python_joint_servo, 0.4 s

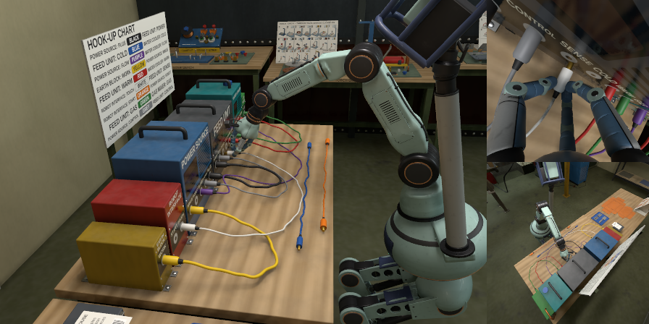R joints 13 13 94 6 31 70, 600 -126 68, 48 -10 -87, 4 -99 13, 9, tips 0 -27 145, 5 1 147, -6 1 147. Torso joints 82. Base. Camera 279 1212 719, 19 -87 -46, -98 -19 -5
arm.servo_j([0.221, 0.227, 1.638, 0.104, 0.539, 1.215])
arm.gripper.move(0.009)
arm.move_thumb(0.000, -0.027, 0.145)
arm.move_index(0.005, 0.001, 0.147)
arm.move_middle(-0.006, 0.001, 0.147)
torso.move(0.082)
base.move(0.000, 0.000, 0.000)

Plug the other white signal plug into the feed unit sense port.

arm.servo_j([0.185, 0.126, 1.724, -0.024, 0.546, 1.372])
arm.gripper.move(0.023)
arm.move_thumb(0.000, -0.008, 0.138)
arm.move_index(-0.022, -0.013, 0.125)
arm.move_middle(0.021, -0.013, 0.125)
